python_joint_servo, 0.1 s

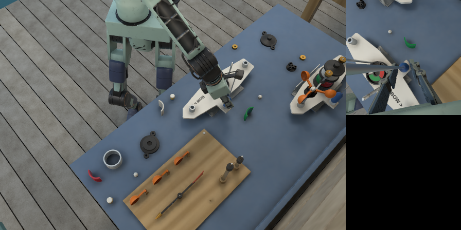R joints -11 38 38 104 2 35 -74, 354 425 103, -17 39 -90, 92 40 0, 36. Torso joints 379. Base. Camera 926 315 1004, -46 -8 -88, -17 99 0
arm.servo_j([-0.200, 0.671, 0.665, 1.822, 0.042, 0.616, -1.288])
arm.gripper.move(0.036)
torso.move(0.379)
base.move(0.000, 0.000, 0.000)

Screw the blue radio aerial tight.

arm.servo_j([-0.199, 0.834, 0.747, 1.580, -0.109, 0.941, -1.638])
torso.move(0.378)
